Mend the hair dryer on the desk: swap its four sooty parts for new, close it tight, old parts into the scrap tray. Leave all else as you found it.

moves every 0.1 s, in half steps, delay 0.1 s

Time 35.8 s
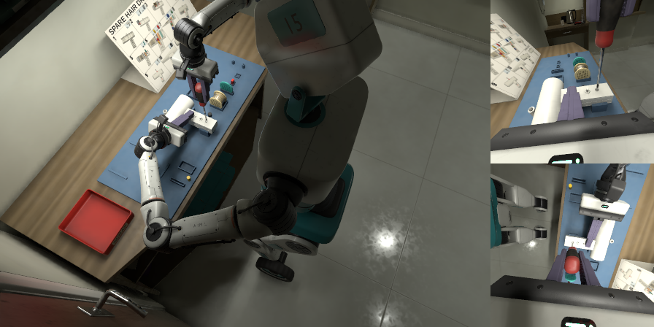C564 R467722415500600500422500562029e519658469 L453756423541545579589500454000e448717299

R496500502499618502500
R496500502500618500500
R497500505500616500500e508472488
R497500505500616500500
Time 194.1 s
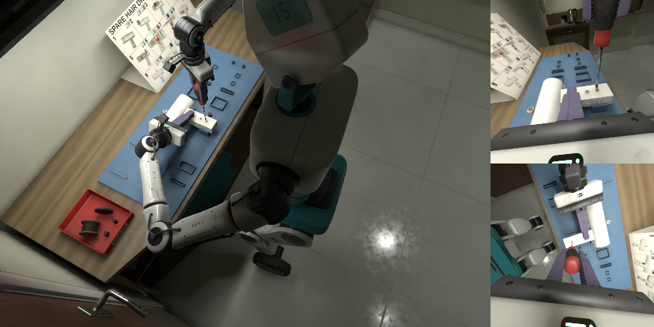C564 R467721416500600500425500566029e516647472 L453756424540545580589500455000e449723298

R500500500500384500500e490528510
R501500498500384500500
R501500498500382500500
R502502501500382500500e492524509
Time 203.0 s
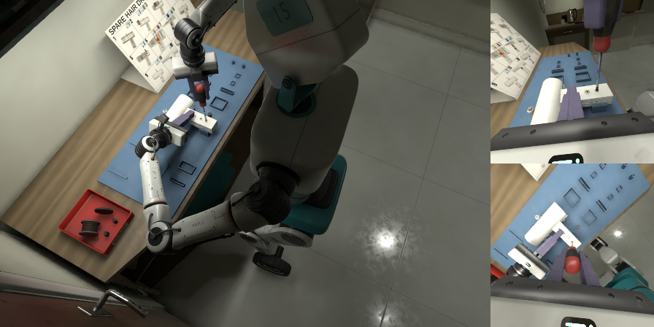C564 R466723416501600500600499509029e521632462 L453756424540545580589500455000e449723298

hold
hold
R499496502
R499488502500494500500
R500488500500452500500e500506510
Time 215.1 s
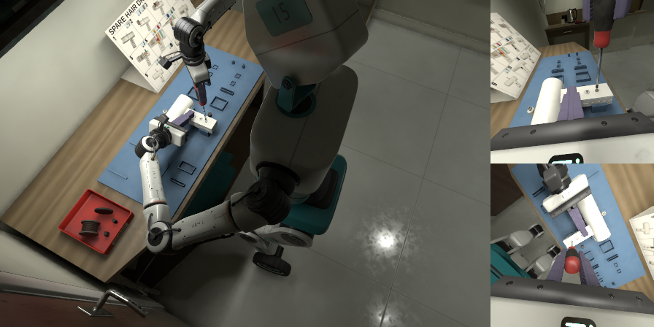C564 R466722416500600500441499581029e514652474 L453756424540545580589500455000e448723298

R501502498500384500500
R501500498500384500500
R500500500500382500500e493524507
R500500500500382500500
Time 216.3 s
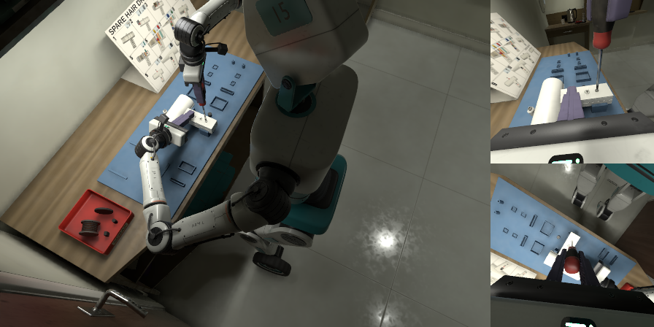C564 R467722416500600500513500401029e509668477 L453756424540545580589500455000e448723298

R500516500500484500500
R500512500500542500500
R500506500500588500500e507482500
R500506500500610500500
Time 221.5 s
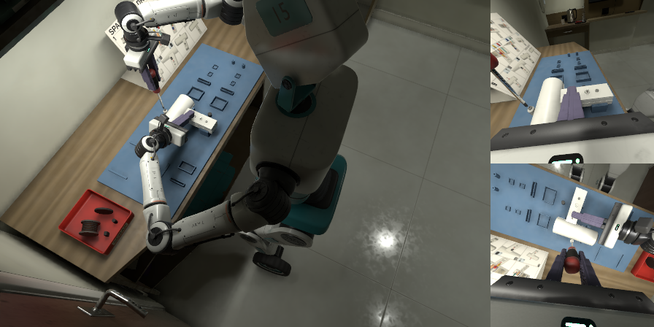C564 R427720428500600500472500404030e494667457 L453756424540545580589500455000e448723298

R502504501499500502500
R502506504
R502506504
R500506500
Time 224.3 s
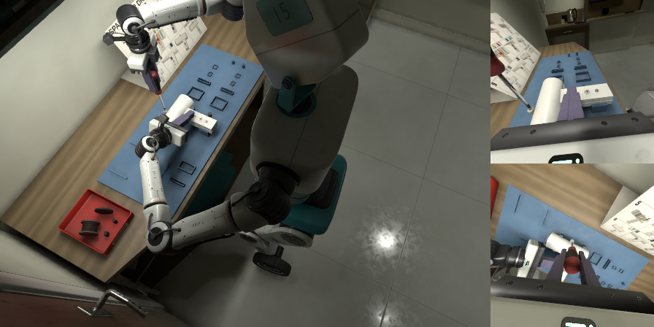C564 R427723429500600500536500593030e496662457 L453756424540545580589500455000e448723299

R502508501499620497500
R500508500499620497500
R500508500498618499500
R500508500500618500500
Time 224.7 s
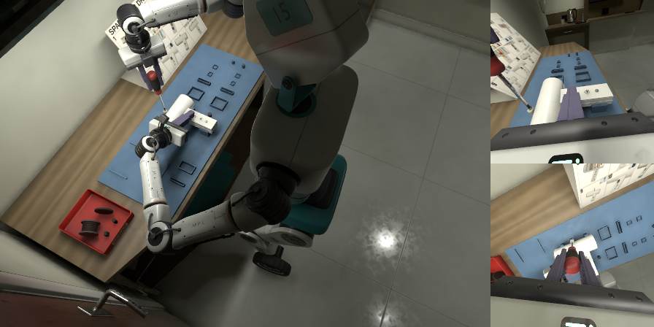C564 R427723429500600500595500531030e497660456 L453756424540545580589500455000e448723299

R501508498498618499500
R500508500498610499500
R500508500498570499500
R498508499500526500500
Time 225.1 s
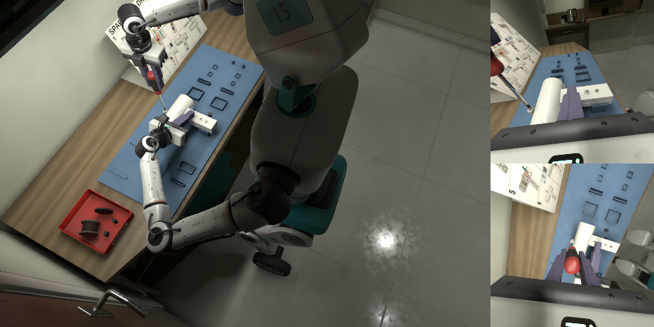C564 R427723429500600500591500459030e497658456 L453756424540545580589500455000e448723299

hold
hold
R500498500
R500488500500492500500
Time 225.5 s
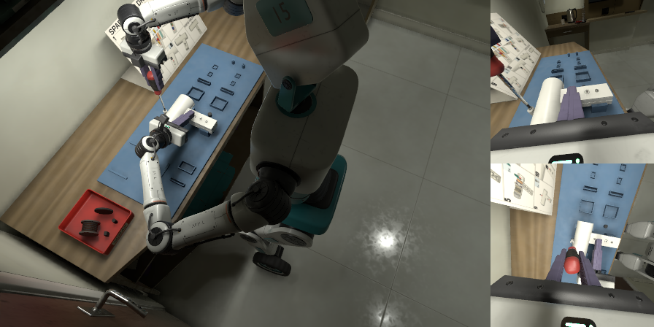C564 R427723429500600500590500457030e497657456 L453756424540545580589500455000e448723298

R500488500500452500500
R500494500500408500500
R497500501500388500500
R497500501500384500500
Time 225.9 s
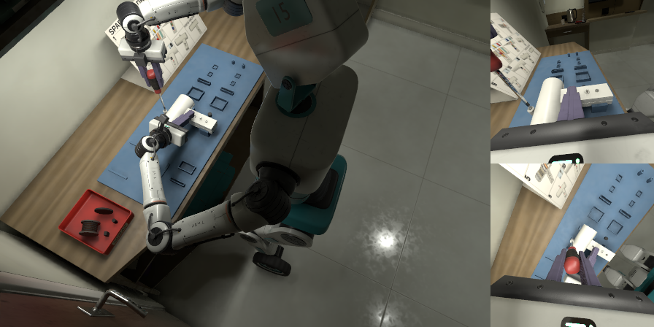C564 R427721429500600500599500514030e497659456 L453756424540545580589500455000e448723298

R498500499500382500500
R498500499500382500500e498504499
R498500499500384500500
R498500499502384501500
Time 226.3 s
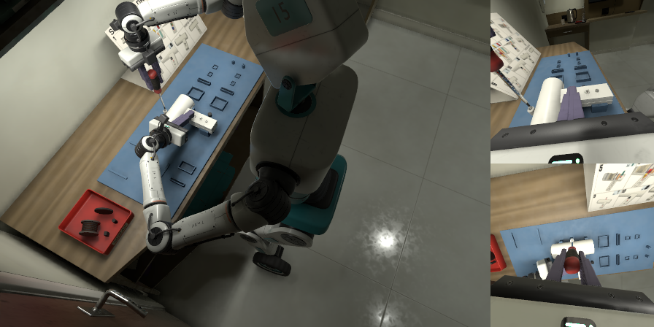C564 R427721429501600500552500585030e496661456 L453756424540545580589500455000e448723298

R498500499500384500500
R500500500500384500500
R500502500500382500500
R501500498500382500500
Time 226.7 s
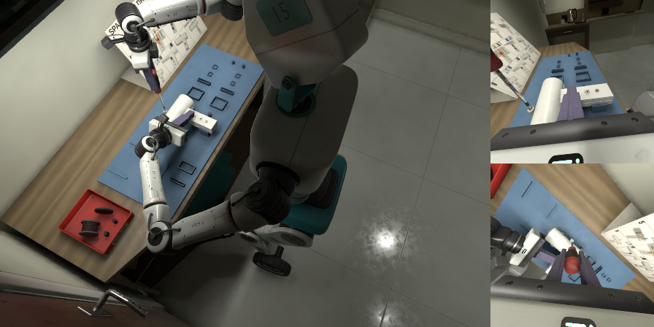C564 R427721429500600501467499594030e496663457 L453756424540545580589500455000e448723298

R499500497500384500500
R500500500500384500500
R500500500500382500500
R502500501500382500500
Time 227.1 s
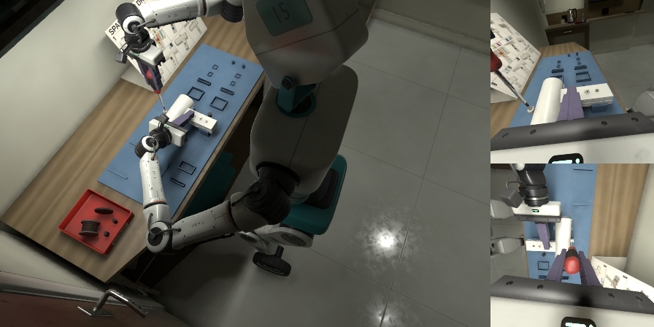C564 R427721429499600500406499534030e495665458 L453756424540545580589500455000e448723298

R503500499500384500500
R501500498500384500500
R500500500501382498500
R502500501501382498500
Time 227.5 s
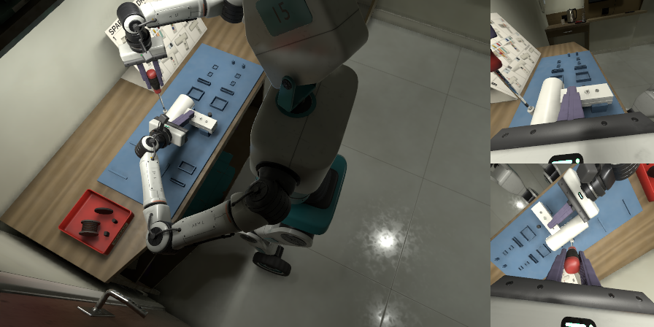C564 R427721429500600500414500449030e495667458 L453756424540545580589500455000e448723298

R502500501502384501500e502500504
R501502503502392501500
R500510500500432500500
R498516499500484500500
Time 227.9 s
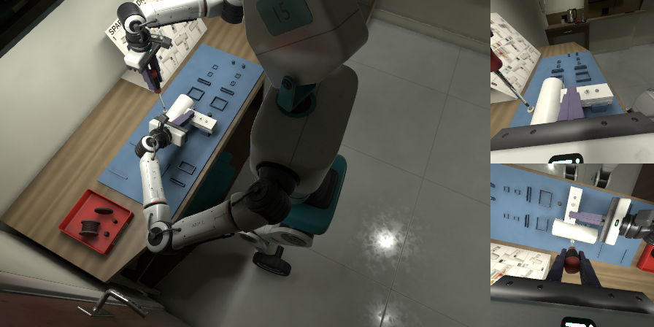C564 R427722429500600500470500405030e495668459 L453756424540545580589500455000e448723298

R498512499500544500500
R498506499500592500500
R498504499500614500500
R497504501499618502500
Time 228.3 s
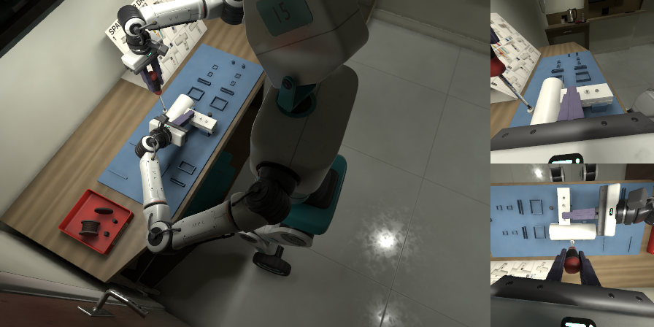C564 R427723428500600501424500435030e495668458 L453756424540545580589500455000e448723298

R497504501499620502500
R497504501500620500500
R497504501500618500500e502488497
R499504502500618500500
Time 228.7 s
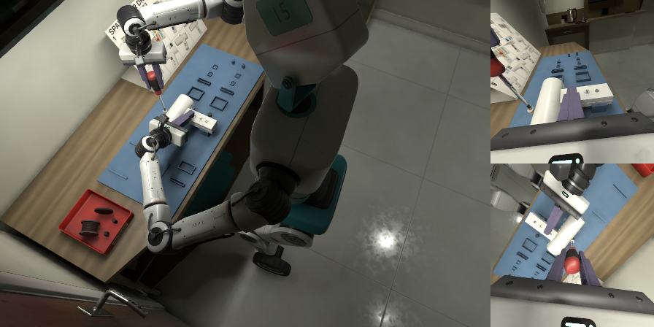C564 R427723428500600501402500517030e495666458 L453756424540545580589500455000e448723298

R499504502500620500500
R499504502500618500500
R501504503500618500500
R501504503500618500500
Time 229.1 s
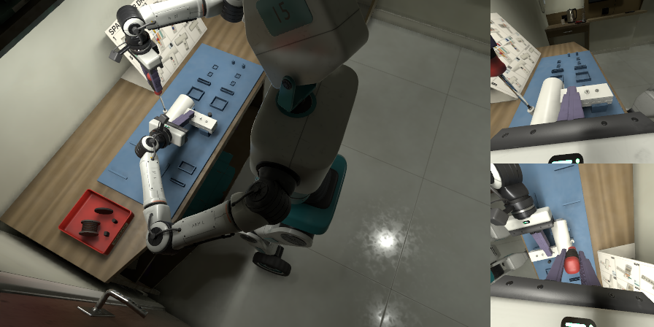C564 R427723429500600500452500588030e495664458 L453756424540545580589500455000e449723298

R501504503500618500500
R501504503501618498500
R502504501501618498500
R502504501501618498500e504484493
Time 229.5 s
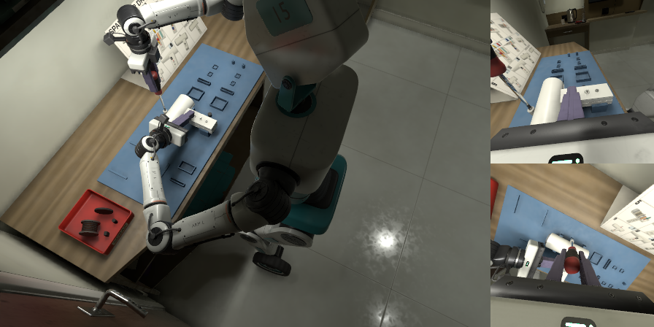C564 R427723429500600500537500593030e496663457 L453756424540545580589500455000e449723298

R502504501498618499500
R502506501498618499500
R500504500499616497500
R501504498499616497500
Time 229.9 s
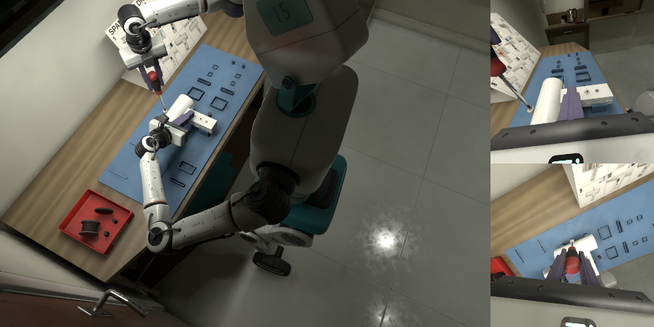C564 R427723429500600500596500530030e497660456 L453756424540545580589500455000e448723299

R501504498498618499500
R501504498498610499500
R500504500498568499500
hold
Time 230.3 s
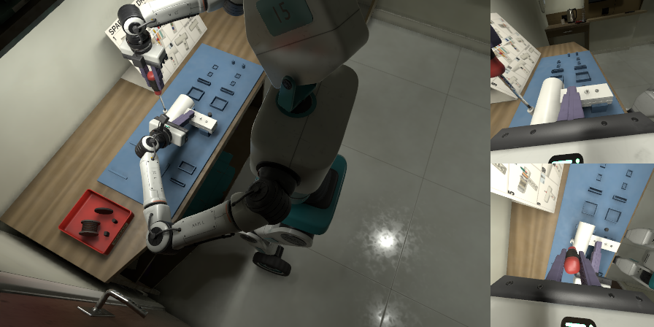C564 R427723429500600500591500458030e497658456 L453756424540545580589500455000e448723299

hold
R499504497500500500500
hold
hold
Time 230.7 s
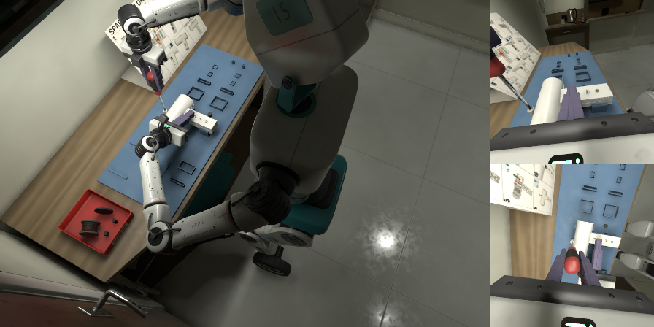C564 R427723429500600500590500456030e497658456 L453756424540545580589500455000e448723298

R500496500
R500488500498490499500
R500488500498450499500
R499494502500406500500
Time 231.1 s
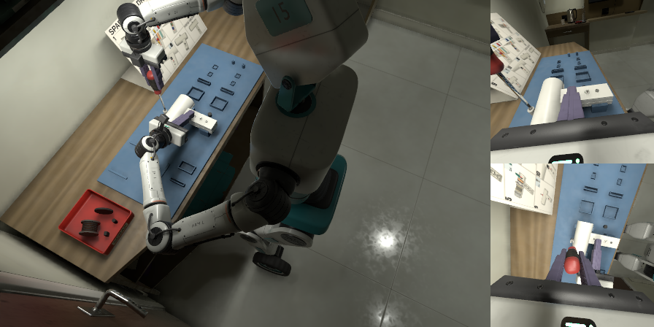C564 R427722429501600499596499471030e497658455 L453756424540545580589500455000e448723298

R498500503502386501500
R497500501500384500500
R498500499500384500500
R498500499500382500500
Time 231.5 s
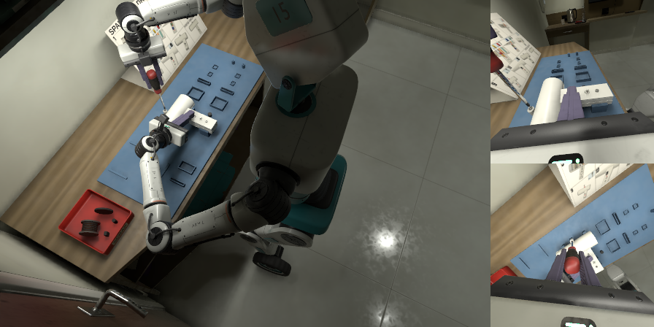C564 R427722429501600500584499554030e496661456 L453756424540545580589500455000e448723298

R498500499500382500500
R498500499500384500500
R500500500500384500500
R500500500499382502500e501502506
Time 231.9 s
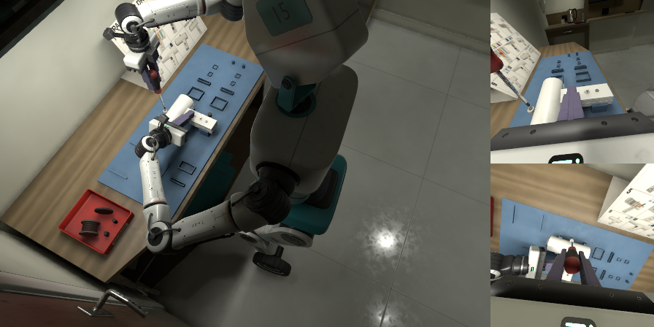C564 R427722429501600501511499599030e495663456 L453756424540545580589500455000e448723298

R500500500499382502500
R501500498500384500500
R501500498500384500500
R498500499500382500500
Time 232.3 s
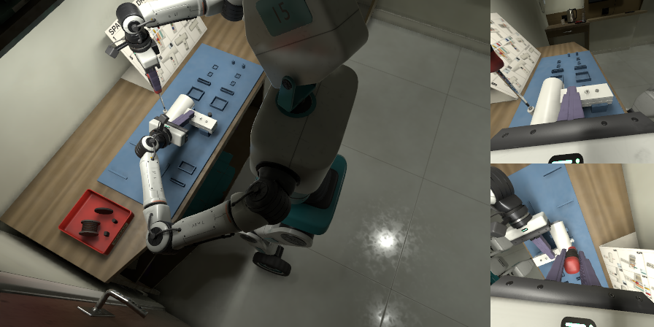C564 R427722429500600500430500571030e496664458 L453756424540545580589500455000e448723298

R500500500500382500500
R501500498500382500500
R502500501502384501500
R500502500502384501500
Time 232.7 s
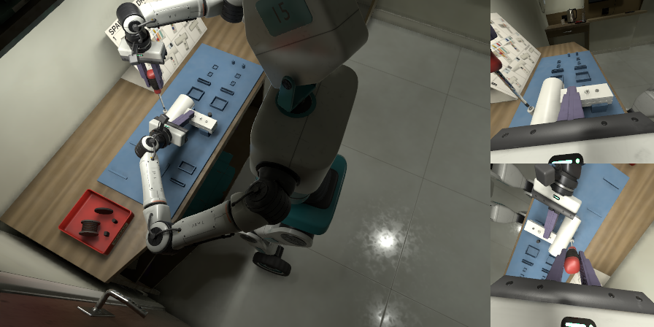C564 R427722429499600500400499491030e495666458 L453756424540545580589500455000e448723298

R500500500501382498500
R500500500501382498500
R502500501500384500500
R502502501500392500500
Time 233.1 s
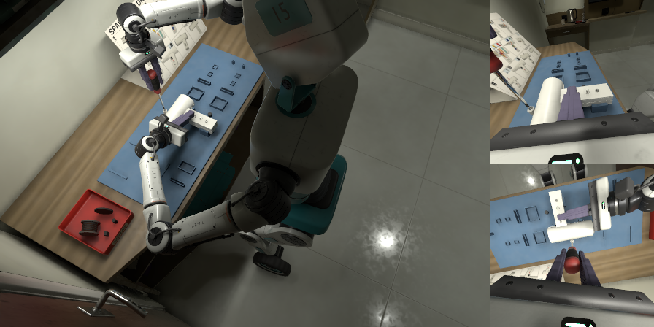C564 R427722429500600500444500417030e495668459 L453756424540545580589500455000e448723298

R500510500500432500500
R500516500500484500500
R499512502500544500500e503494502
R498506499500592500500e503490499
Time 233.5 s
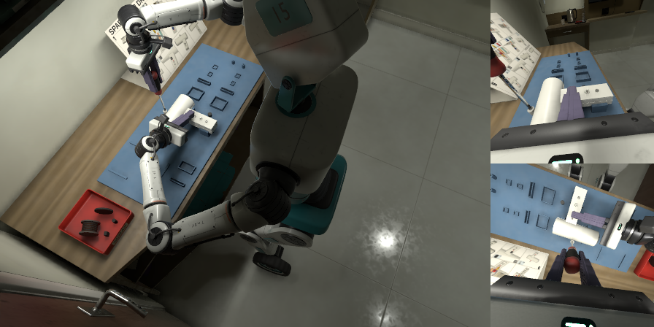C564 R427723429500600500458500409030e495668459 L453756424540545580589500455000e448723298

R498506499500614500500
R498506499500618500500
R497506501500620500500
R497506501500620500500
